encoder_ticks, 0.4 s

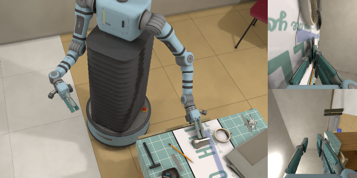R joints 21 -1 69 -90 59 2, 528 -7 202, 51 86 2, -4 4 -100, 28. L joints -22 38 55 80 33 -106, 257 646 22, 69 67 -27, 19 19 96, 2. Torso joints 323. Camera 1316 634 1603, -58 -23 -78, -44 90 6
2287,2037,2831,1028,2717,2074,28,1793,2484,2677,2959,2423,837,2,323

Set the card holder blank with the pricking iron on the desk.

2287,2037,2831,1028,2717,2074,28,1776,2501,2713,3041,2385,770,0,323
